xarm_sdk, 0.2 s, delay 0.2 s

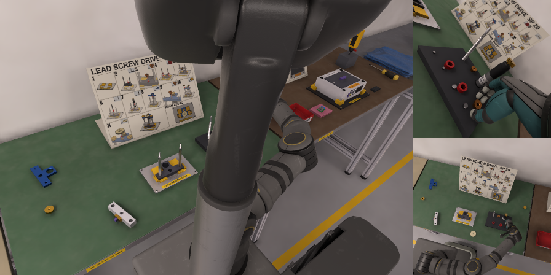R 431 -408 35, 0 0 -100, 97 26 0, 23, tips 12 22 105, 20 57 106, 5 58 105. Base. Camera -170 282 788, 57 -49 -66, -59 -80 9
arm.set_servo_cartesian([431.4, -407.6, 35.1, 179.9, 0.2, 104.9])
arm.set_gripper_position(243)
arm.move_thumb(12.5, 21.8, 104.8)
arm.move_index(19.9, 57.4, 105.5)
arm.move_middle(5.5, 57.6, 105.5)
base.move(0.0, 0.0, 0.0)

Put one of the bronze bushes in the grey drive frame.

arm.set_servo_cartesian([431.6, -407.7, 32.4, 179.9, 0.3, 104.9])
arm.set_gripper_position(135)
arm.move_thumb(13.0, 27.1, 103.9)
arm.move_index(20.0, 51.4, 105.1)
arm.move_middle(5.5, 51.3, 105.1)
